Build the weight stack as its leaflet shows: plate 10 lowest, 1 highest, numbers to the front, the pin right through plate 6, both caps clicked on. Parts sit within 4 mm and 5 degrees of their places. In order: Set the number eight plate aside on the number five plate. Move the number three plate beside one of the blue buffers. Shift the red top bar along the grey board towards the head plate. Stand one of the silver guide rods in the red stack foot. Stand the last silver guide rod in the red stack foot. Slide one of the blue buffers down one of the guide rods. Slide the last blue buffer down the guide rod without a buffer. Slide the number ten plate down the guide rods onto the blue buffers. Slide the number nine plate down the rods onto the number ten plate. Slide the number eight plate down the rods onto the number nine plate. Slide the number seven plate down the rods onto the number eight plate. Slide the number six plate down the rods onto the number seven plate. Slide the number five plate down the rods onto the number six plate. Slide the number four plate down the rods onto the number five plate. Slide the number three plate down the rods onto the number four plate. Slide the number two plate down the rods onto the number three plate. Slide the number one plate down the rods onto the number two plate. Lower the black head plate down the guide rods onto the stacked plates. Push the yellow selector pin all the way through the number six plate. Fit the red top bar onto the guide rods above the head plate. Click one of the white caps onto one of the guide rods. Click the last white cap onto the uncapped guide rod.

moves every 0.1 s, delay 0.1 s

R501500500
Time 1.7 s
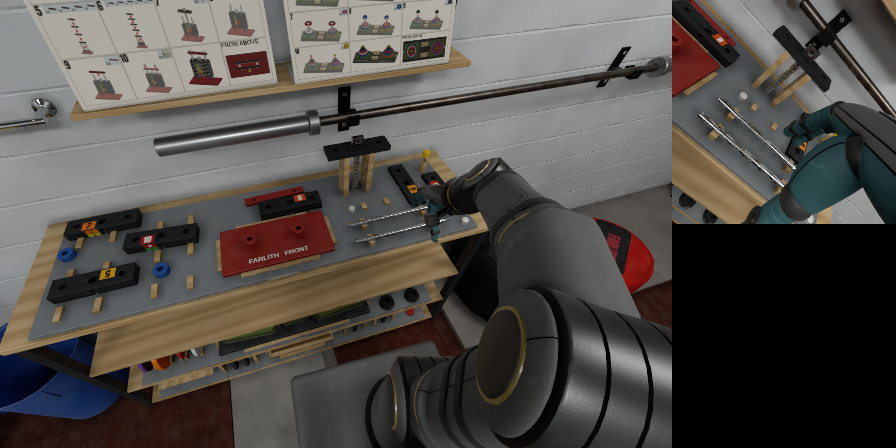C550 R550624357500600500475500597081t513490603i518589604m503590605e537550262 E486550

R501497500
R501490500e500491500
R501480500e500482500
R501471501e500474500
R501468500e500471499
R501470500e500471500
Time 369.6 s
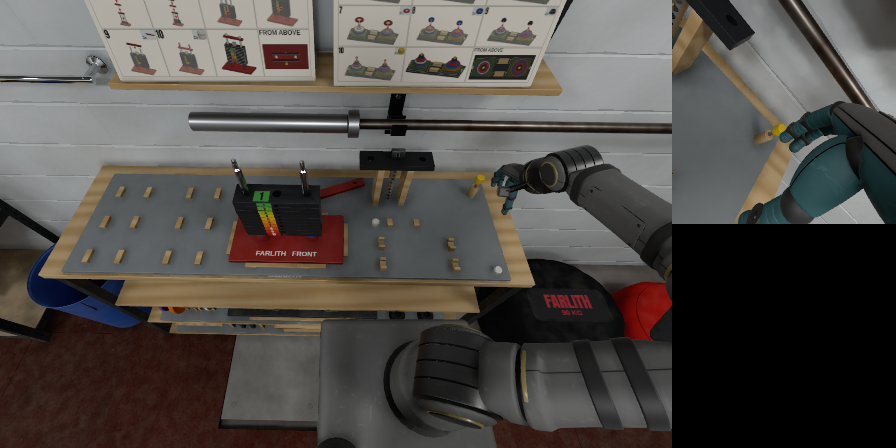C557 R594640361508600496506503600069t513499605i518580606m504580605e594571257 E500557

R413491564517499501500e493503561
R412489555518497503500e489503555
R416487544518496505500e487502548
R426488533515495506500
R441489522512495506500
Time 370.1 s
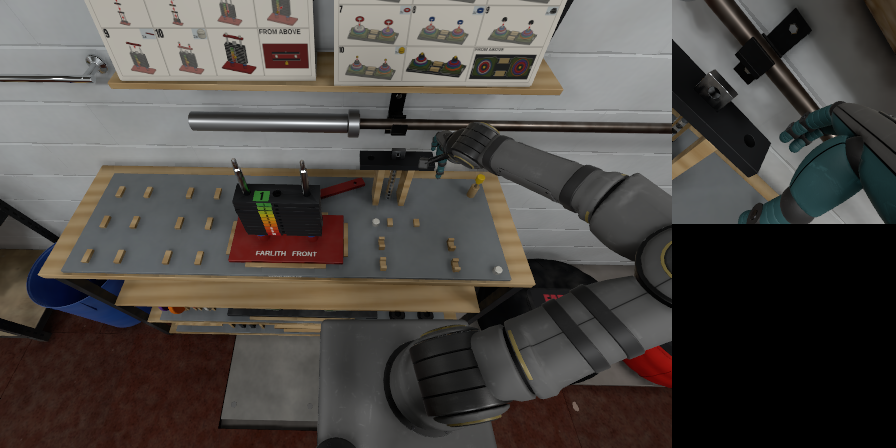C557 R562637384506598517504483598069t513499605i518580606m504580605e593572280 E500557

R461493513508496505500
R479495506
hold
hold
hold
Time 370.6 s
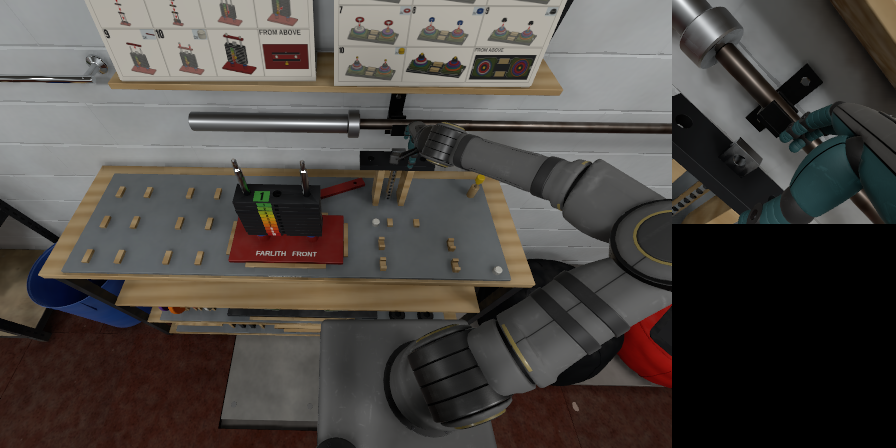C557 R548635390500597525501475597069t513499605i518580606m504580605e590573287 E500557

hold
hold
hold
R502498498
R503498498
R504498497
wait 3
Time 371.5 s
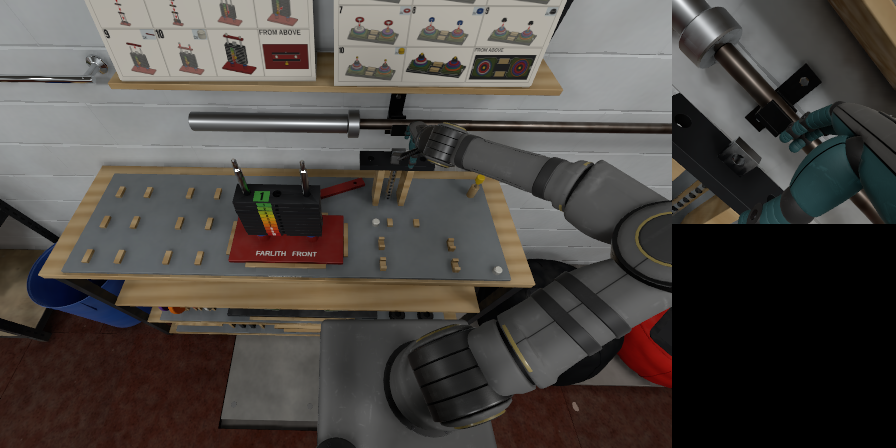C557 R549635389500597526501474597069t513499605i518580606m504580605e591573287 E500557

R497502505t500501500i500499500m500498500
R494505512500501500500t500507500i500494500m500493500
R490509518t500512500i500489500m500488500
R489511521t500511500i500489500m500488500
R491513519t500511500i500489500m500488500
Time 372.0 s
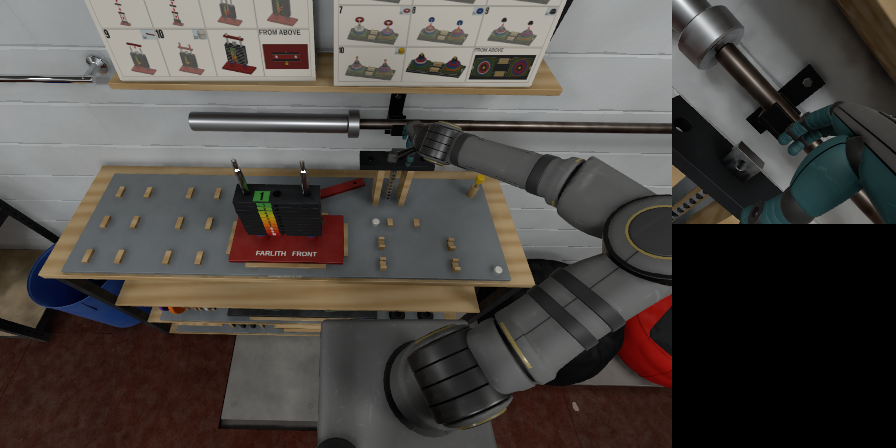C557 R547636392500597525502475597057t513504605i518574606m504574605e590574290 E500557

R495515516500500500500t500510500i500489500m500495500
R499516511t500508500i500495500m500495500
R501516507t500503500i500495500m500496500
R502515505500500500500t500499500m500499500
R501513503t500509498i500491498m500497499
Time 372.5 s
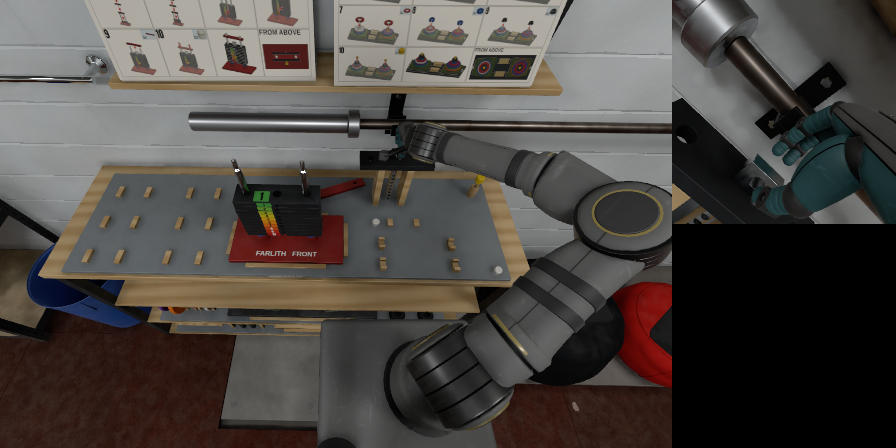C557 R545643398501597525502475597032t513517605i518562606m504562605e588579298 E500557

R501509502t500502500i500499500m500499500
Rt500508498i500495499m500496499
Rt500497501i500504501m500500501
Ri500503500
hold
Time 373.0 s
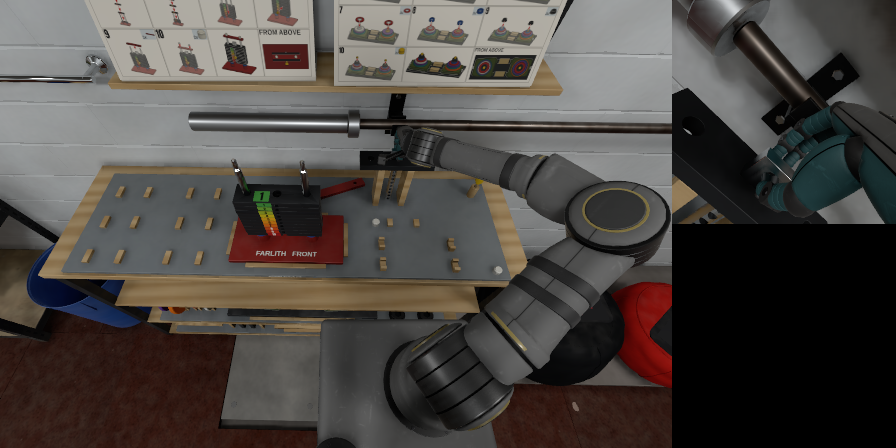C557 R545646400501597525502475597022t513523604i518556605m504559605e588581300 E500557

hold
Rt500506500i500495500m500494500
R501498498i500496500
Rt500507499i500496500m500494499
Rt500506499i500495500m500494499
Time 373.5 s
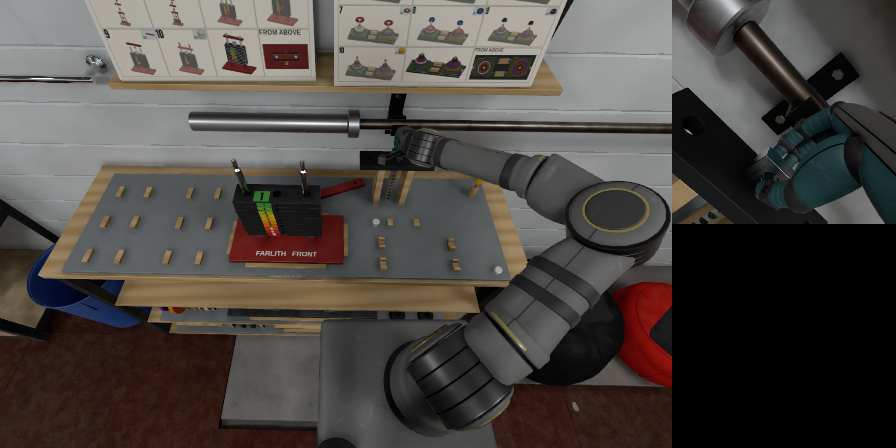C557 R545646400501597525502475597019t513524605i518556605m504555606e588581300 E500557

Rt500505500m500494500
Ri500495500
Rt500503500i500495500m500495500
Rt500504500i500495500m500499500
Rt500505500i500495500
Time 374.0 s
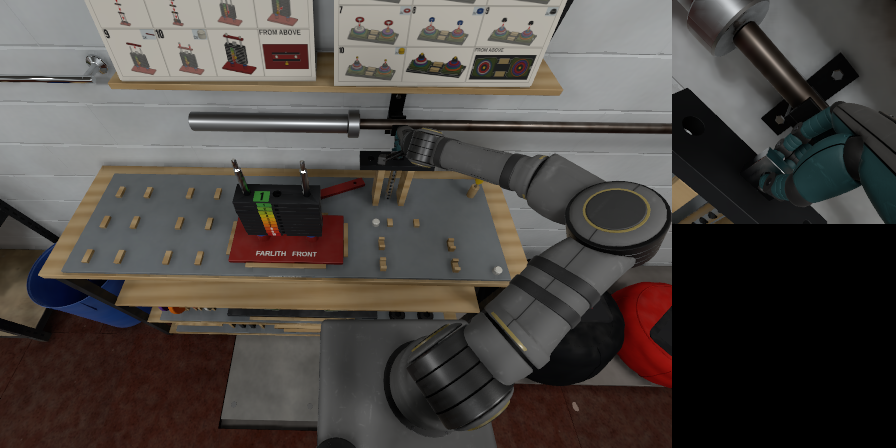C557 R545646400501597525502475597007t513529605i518549605m504549606e588581300 E500557

Ri500496500
Rt500507498i499494498m500495498
Rt502521490i499485493m500490495
Rt504533479i498476486m500485492
Rt505536476i498475485m501485492
Ri497476486
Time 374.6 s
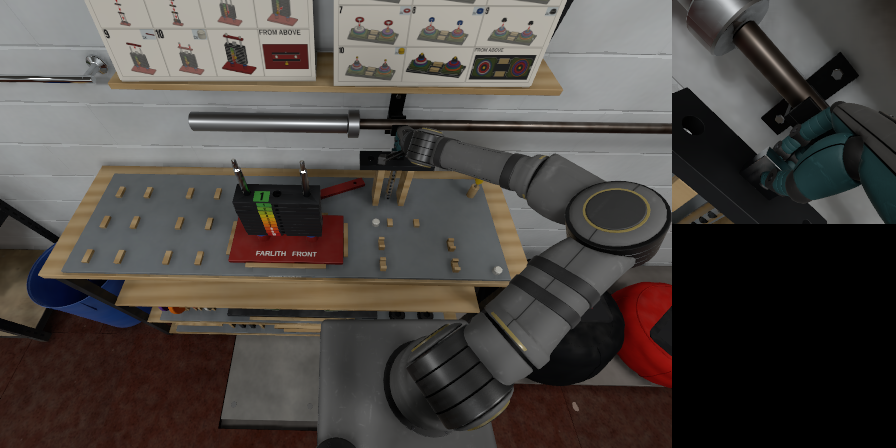C557 R545646399501597525502475597002t514532604i519546605m502548605e588581300 E500557

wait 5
R501497499
Rm504485492
hold
hold
R500489496
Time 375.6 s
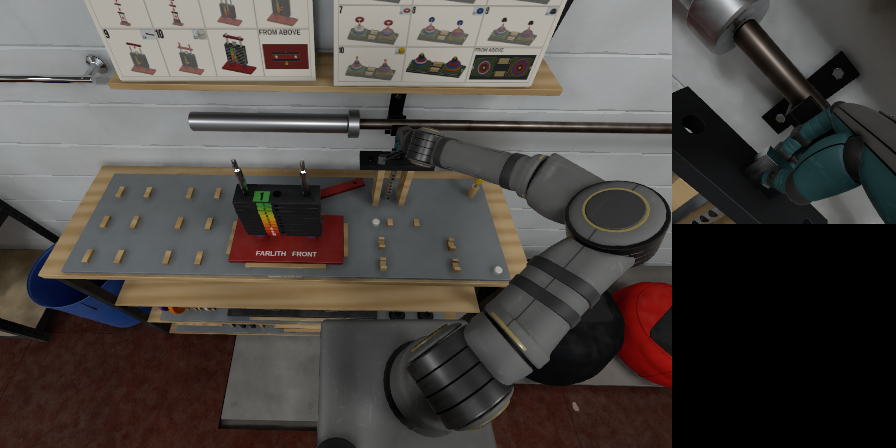C557 R545647399501597524502476597001t514533604i518545605m503548605e588581300 E500557

R500482492t503535478
R500476485
R500473479t505535477m500486492
R499474475
R498470472
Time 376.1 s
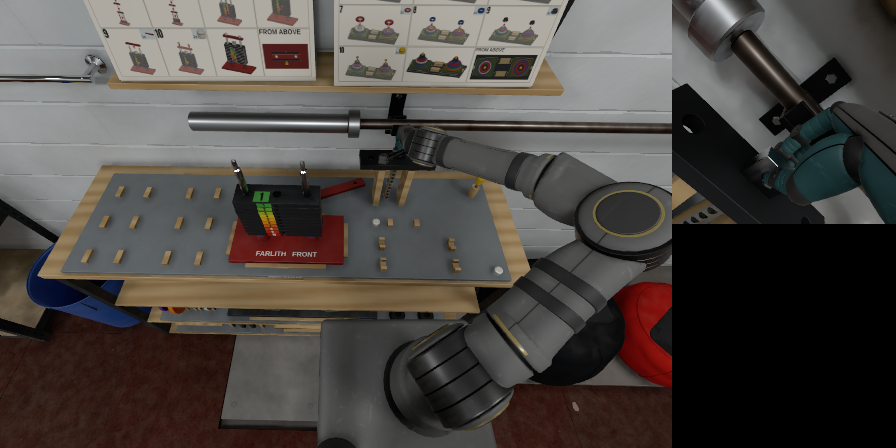C558 R545643396501597525502475597000t512534603i518544604m505548606e588577295 E500557

R492469472
R485465472e494482483
R474462473499499500500e490483489
R464458474e485482492
R455454476498498499500
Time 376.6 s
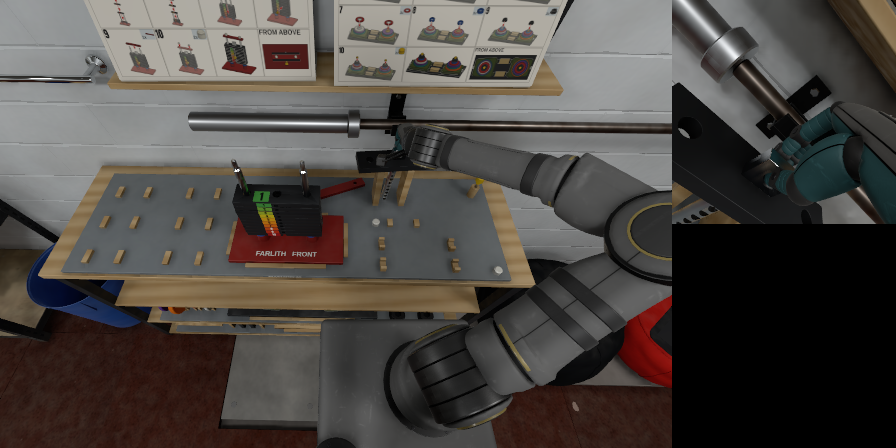C558 R541633386501597525502475597000t511534603i518543604m506549606e588570287 E500557

R449451478498498499500
R445450481497498499500
R444449484e472486514
R443448488498499500500
R443448491
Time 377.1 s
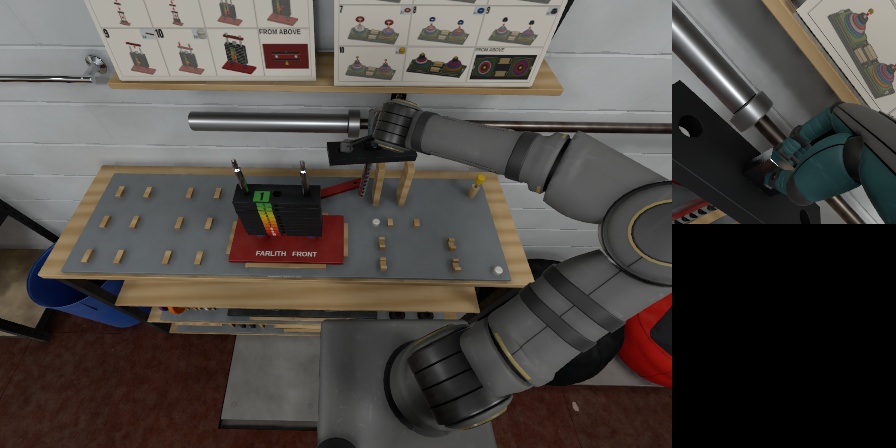C558 R522617379502598522500478598000t512534603i518543604m506549606e579563287 E500557

R443448496
R444449500
R449452502502500501500e458495522
R454457501
R459463496503501501500
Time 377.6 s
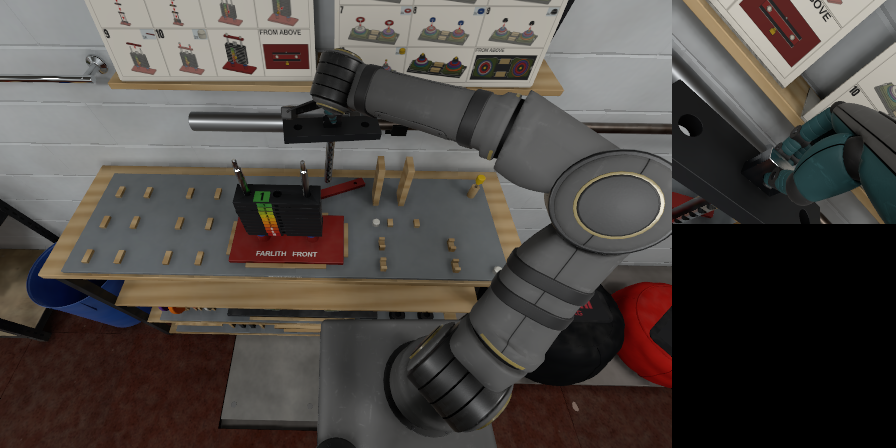C558 R500600378502598520499480598000t512534603i518544604m506549606e565559294 E500557

R462468488503501501500
R460472476503502501500
R459475466503501502500
R459479460503501502500e472495498
R462483460e474497498
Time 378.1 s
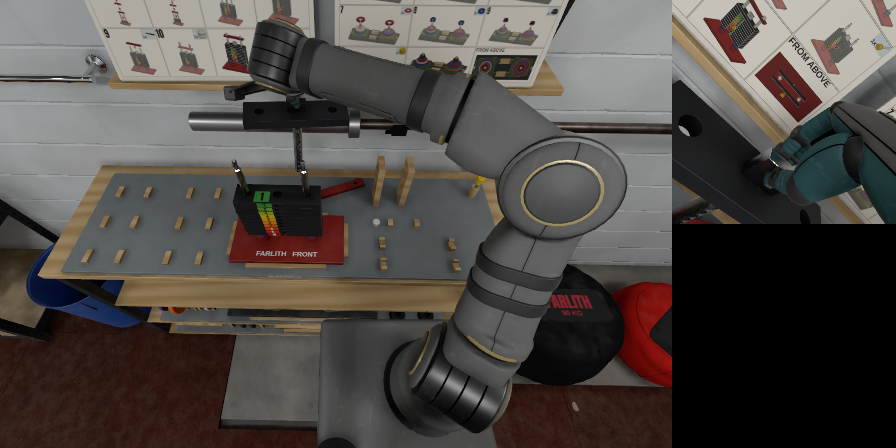C558 R485591375502597523501477597000t512534603i518544604m506549606e553557296 E500557

R468487466
R475491474
R484493483
R493493490
hold
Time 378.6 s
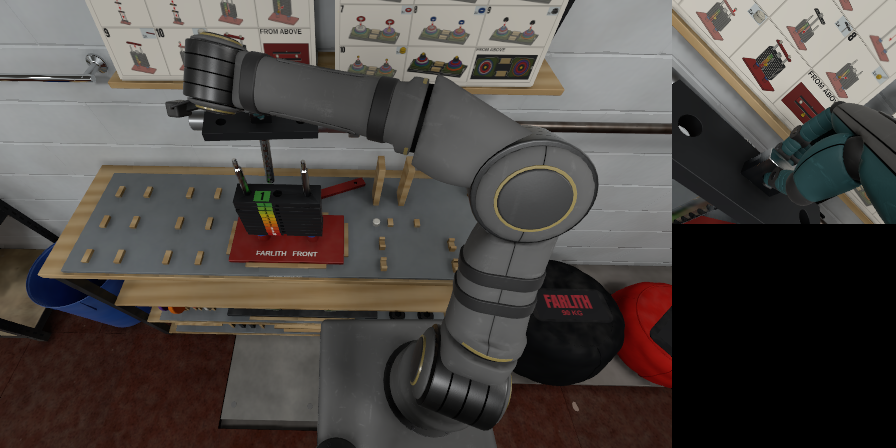C558 R470588362501597525502475597000t512534603i518544604m506549606e546555295 E500557

hold
hold
hold
hold
hold
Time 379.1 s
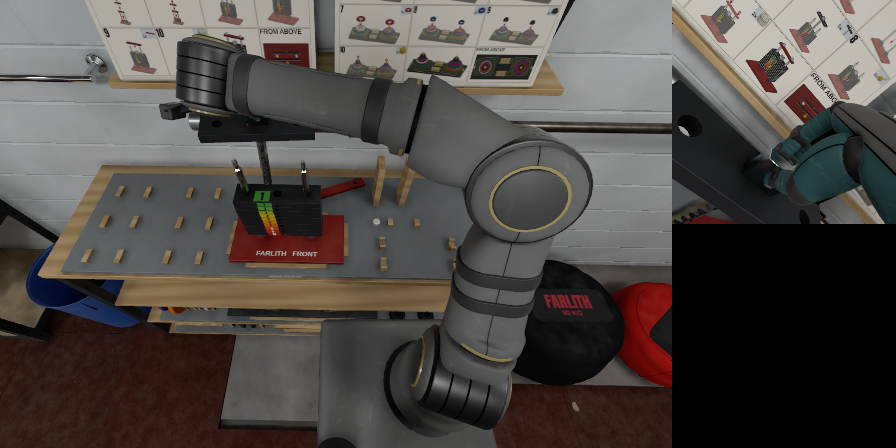C558 R469588362501597525502475597000t512534603i518544604m506549606e545555295 E500557

R504493496
hold
hold
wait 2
R503494497500502500500
hold
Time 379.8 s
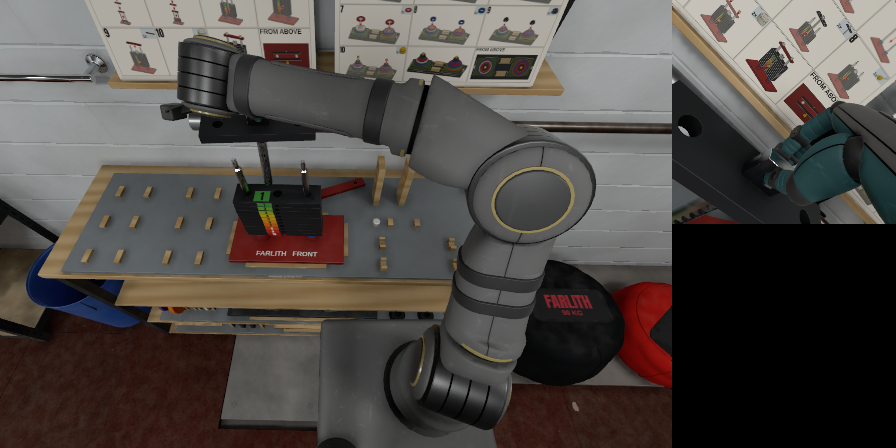C558 R469588362501597525502475597000t512534603i518544604m506549606e546555294 E500557

R502495497500503499500
R502494497499503499500
R502494497499504498500
R502494497
R502495497499503498500
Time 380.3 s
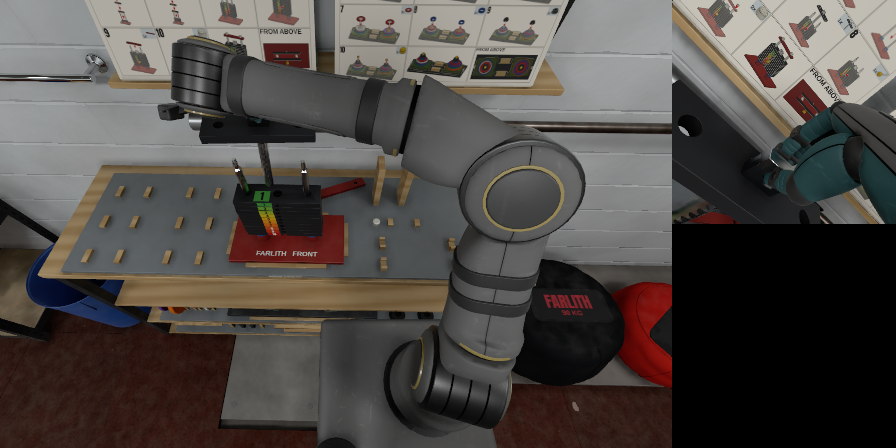C558 R469588362503597524505476597000t512534603i518544604m506549606e544555295 E500557

R502495497499503499500
R502494497499504499500
R502494497499504499500
R502494497499503499500
R502495497499503498500
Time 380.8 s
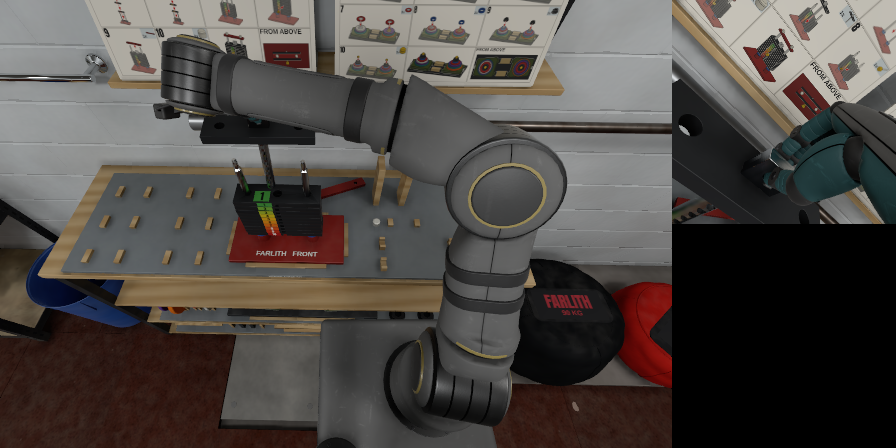C558 R469589361507597522509477597000t512534603i518544604m506549606e541556296 E500557

R503495497499503498500
R502495497499503498500
R502494498499503499500
R502494497499503499500
R502494497
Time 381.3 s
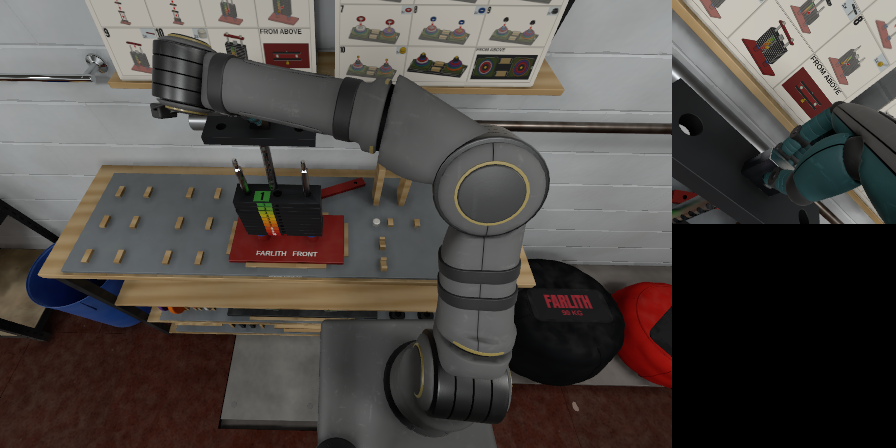C558 R469590361510597520512479597000t512534603i518544604m506549606e539557297 E500557

hold
hold
hold
R502493498500500500500
R502494498
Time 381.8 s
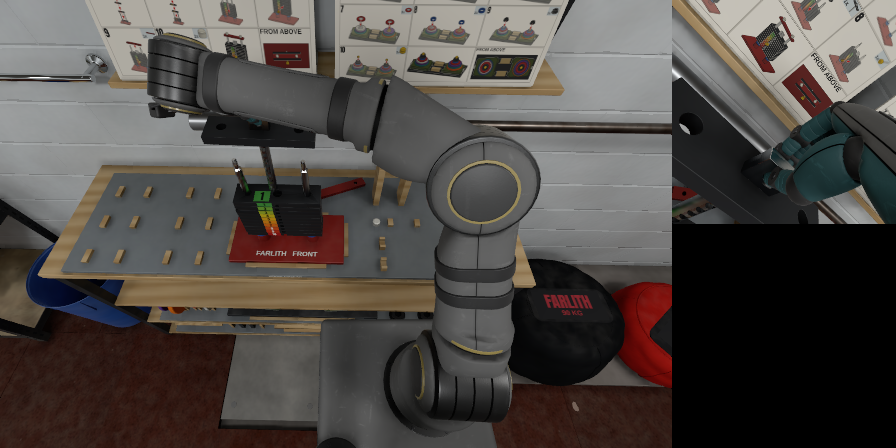C558 R469590361511597519514479597000t512534603i518544604m506549606e538557298 E500557

R503495497500500499500
R503495497
R503495497499499499500
hold
R502495497499499499500
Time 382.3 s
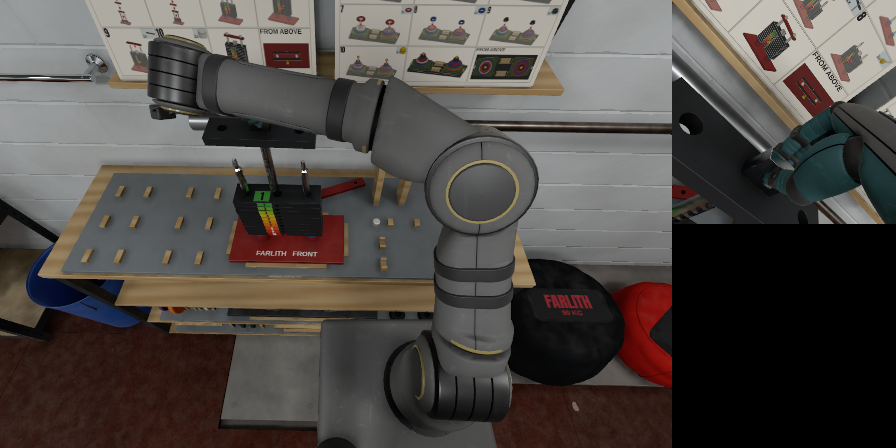C558 R469591361513597519514480597000t512534603i518544604m506549606e538558298 E500557

hold
hold
hold
hold
R502495498
R502497498500500499500
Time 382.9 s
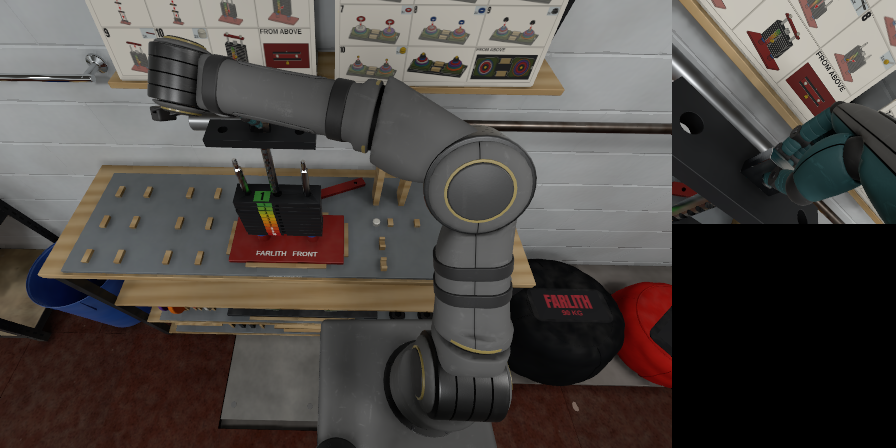C558 R469591361513597518513480597000t512534603i518544604m506549606e537558298 E500557

R502500498
R502501497
R503501497
R503500497
R503498497
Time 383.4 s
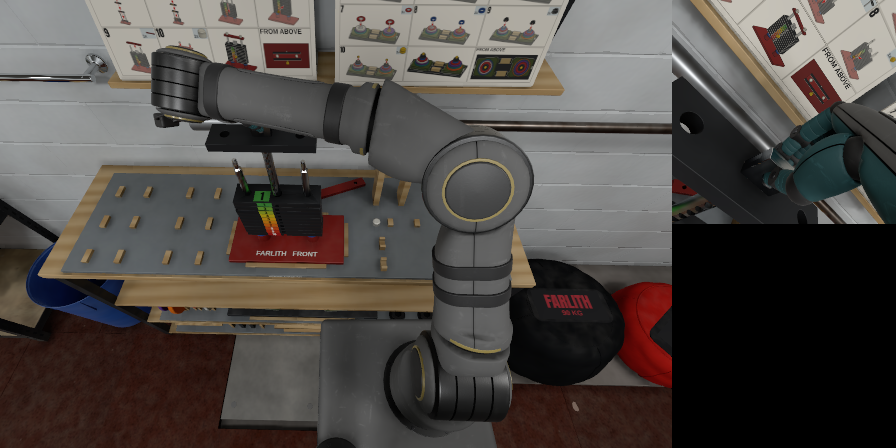C558 R469594361515597518512480597000t512534603i518544604m506549606e537558299 E500557

R502496497
hold
hold
R502501497
R502507497e498506508
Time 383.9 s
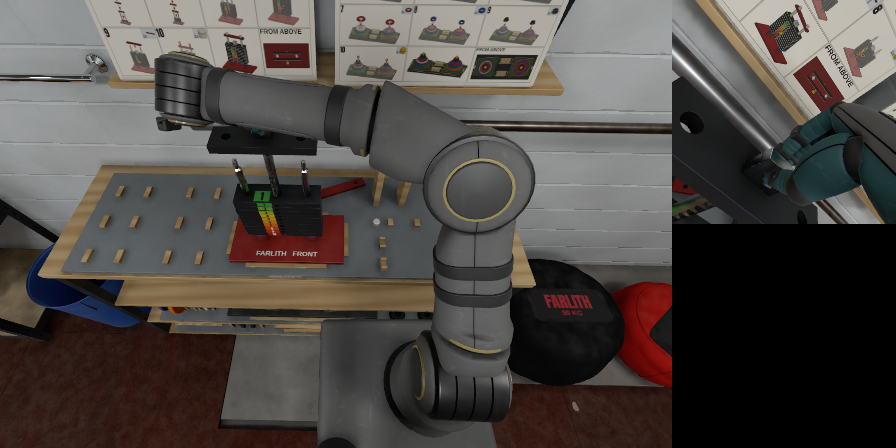C558 R470595361515597518512480597000t512534603i518544604m506549606e537558299 E500557

R502508498e498506509
Re497505507
hold
hold
R502493497
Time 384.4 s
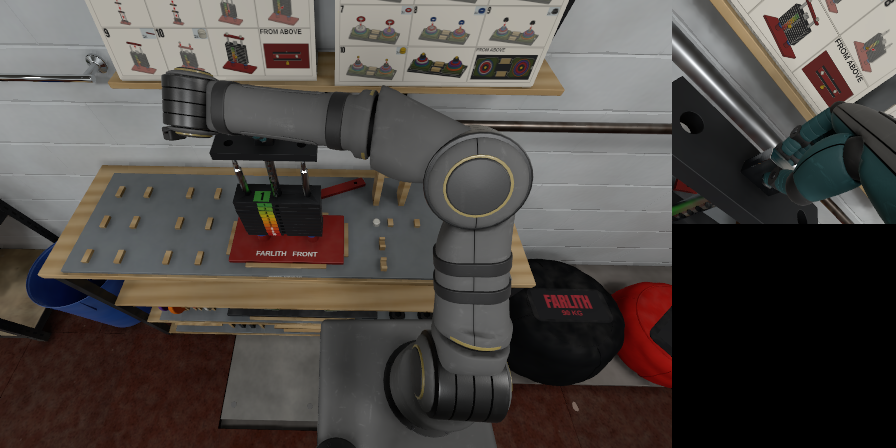C558 R469599361515597518512480597000t512534603i518544604m506549606e538559300 E500557

hold
R502494497
R502500497
R502506497
R502506497
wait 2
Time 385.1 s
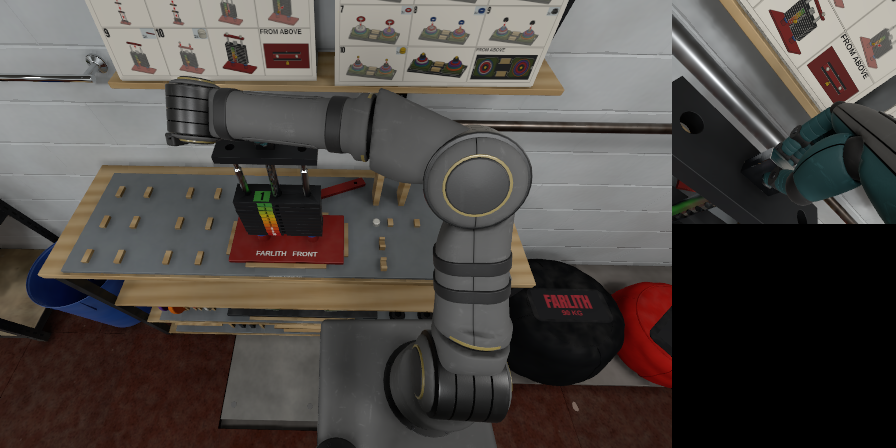C558 R470602361515597518512480597000t512534603i518544604m506549606e538559300 E500557

hold
hold
R502500498
R502506498
R502507498
hold
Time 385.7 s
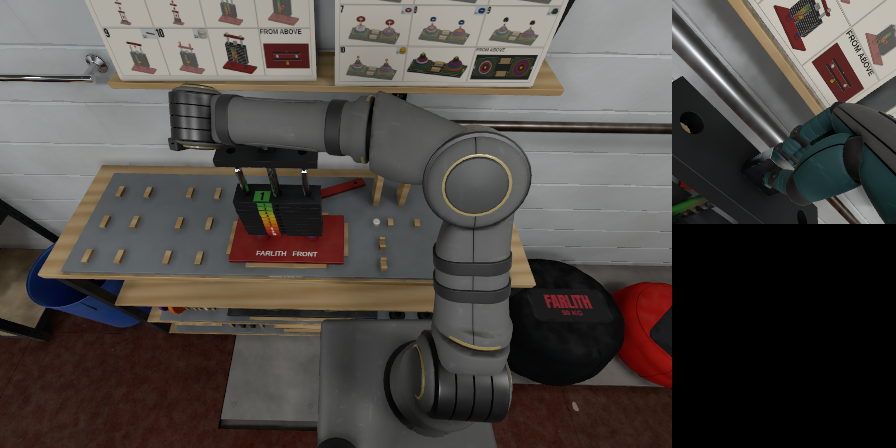C558 R469605361515597518512480597000t512534603i518544604m506549606e538559301 E500557

hold
hold
hold
R502500497
R502506497
R502506497
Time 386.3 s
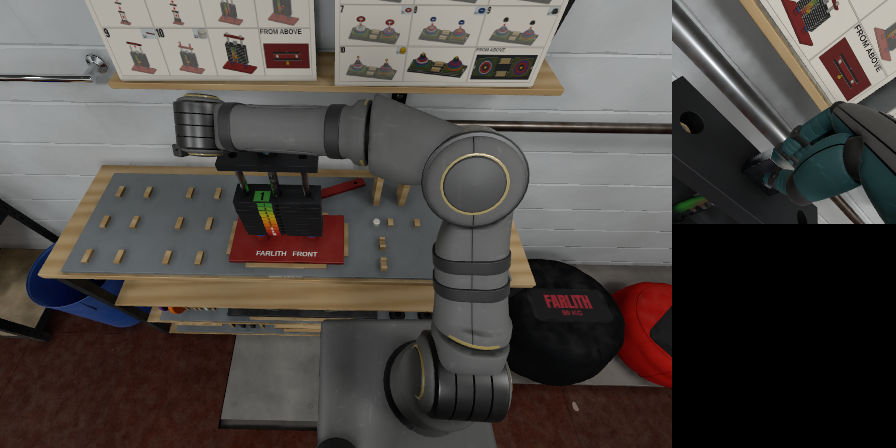C558 R469607361515597518512480597000t512534603i518544604m506549606e538560301 E500557

hold
hold
R502493498
hold
hold
hold
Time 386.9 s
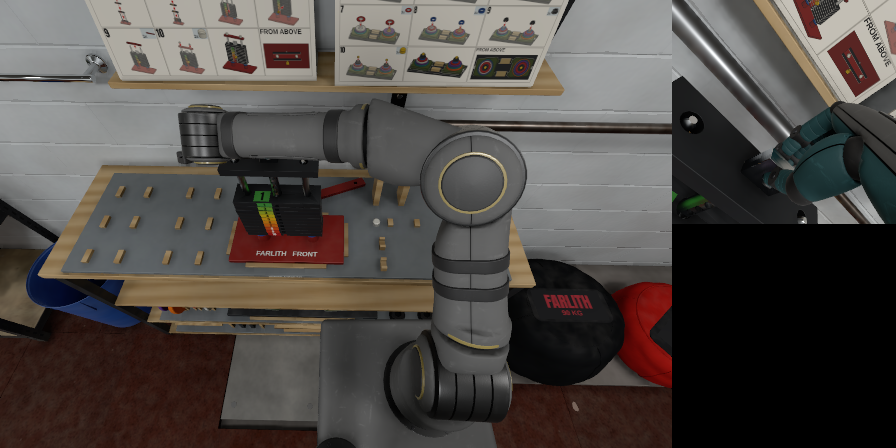C558 R470611361515597518512480597000t512534603i518544604m506549606e538560302 E500557

R501500497
R501506497
R502507497
R502502498
R502499498500500500500
hold
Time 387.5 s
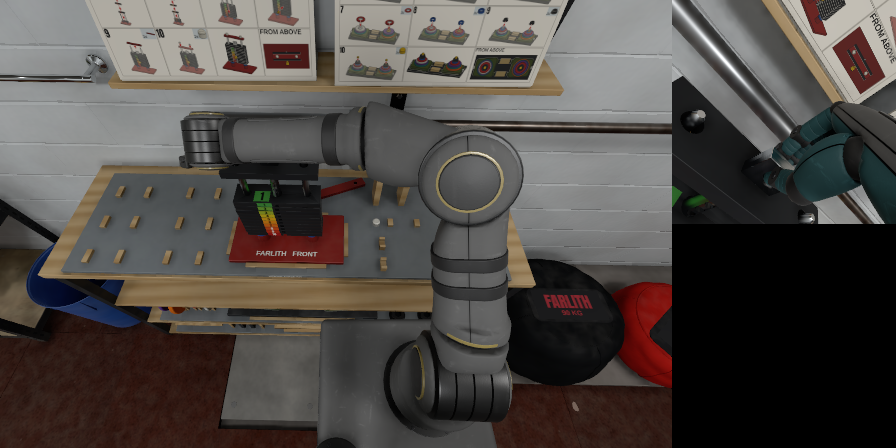C557 R469613361514597518513480597000t512534603i518544604m506549606e538561302 E500557

hold
hold
R502494498
R502490498
Re498503504
hold
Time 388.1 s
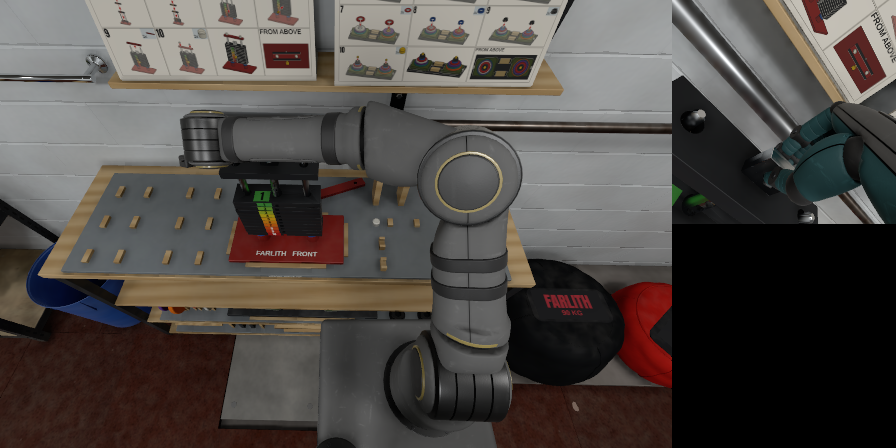C558 R469613361515597517513481597000t512534603i518544604m506549606e538561302 E500557

R502493498
R502497498
R501498497
R501499497
hold
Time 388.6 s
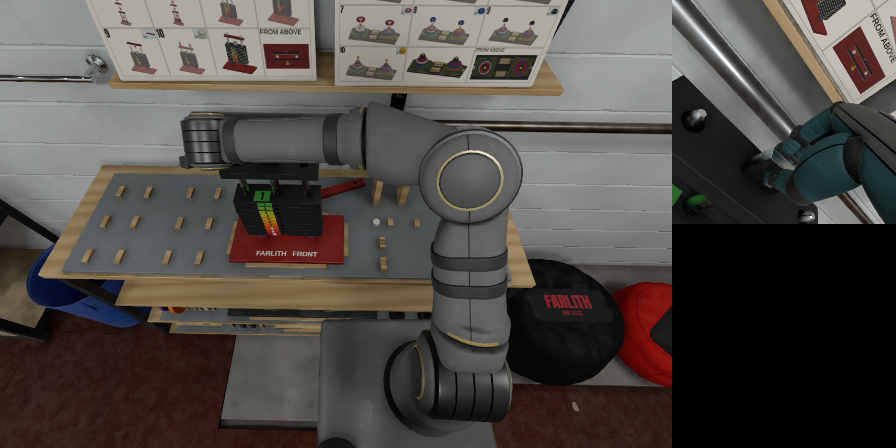C557 R469613361515597518513480597000t512534603i518544604m506549606e538561303 E500557

hold
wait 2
R502494500
R502490500501500500500
hold
hold
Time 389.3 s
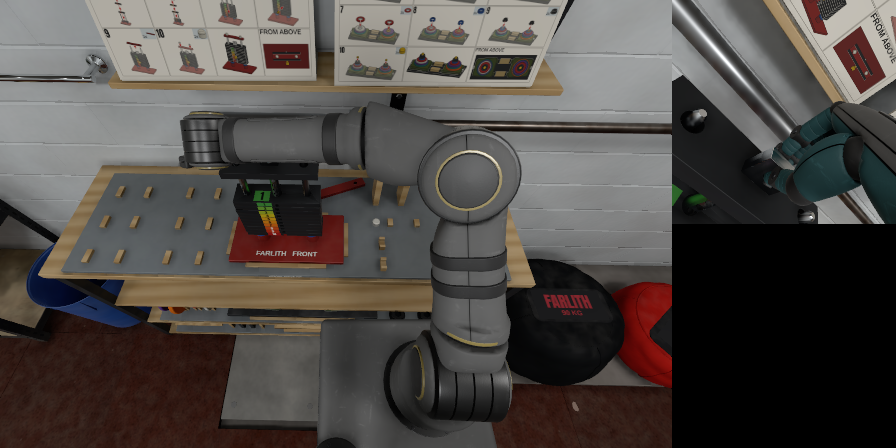C558 R469613361515597518513480597000t512534603i518544604m506549606e538561303 E500557

R502493497
R502496497
R502498497
R501499498
hold
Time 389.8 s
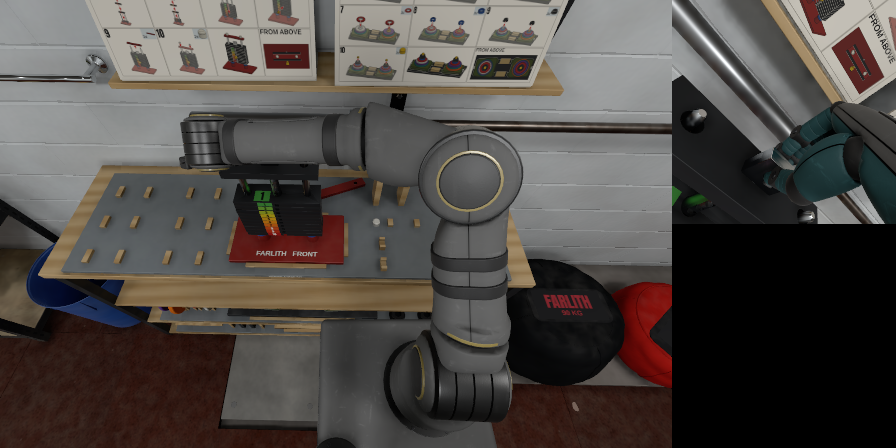C557 R469613361515597519513479597000t512534603i518543604m506549606e538561303 E500557

hold
hold
R502494498499500500500
R502490498
hold
hold
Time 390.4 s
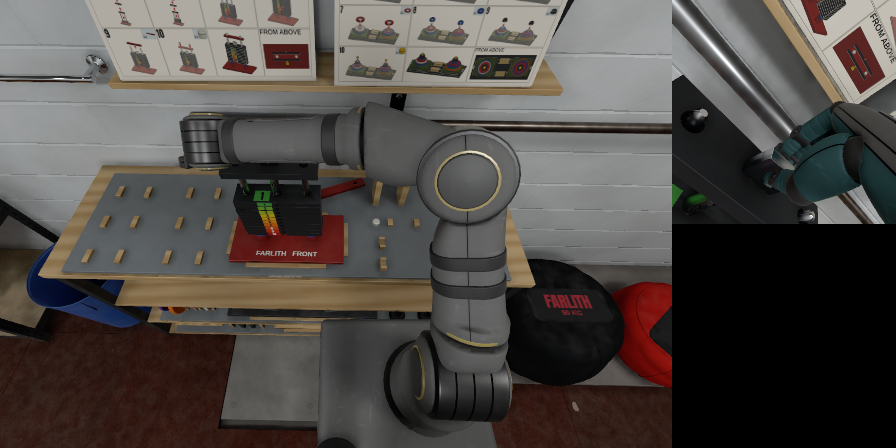C557 R469613361515597518513480597000t512534603i518543604m506549606e538561303 E500557

R502493497500500501500
R502497497
R502499498
hold
R501498498
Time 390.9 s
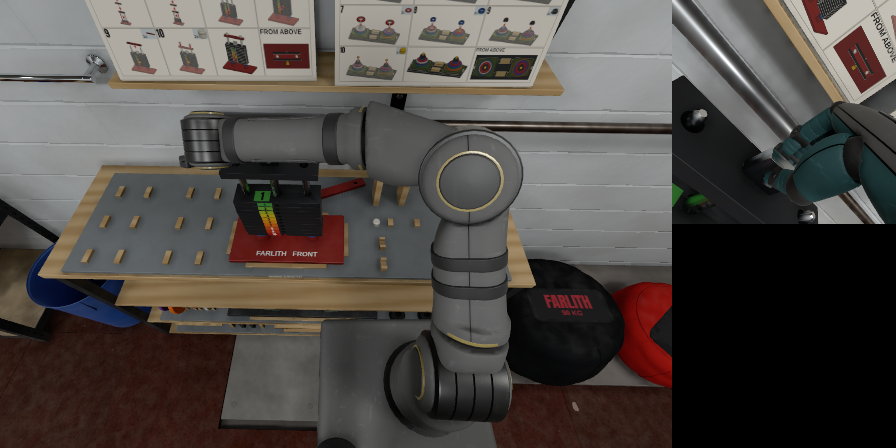C558 R469613361515597517513481597000t512534603i518544604m506549606e538561303 E500557

hold
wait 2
R502494499501500500500
R502490499502500500500
hold
hold
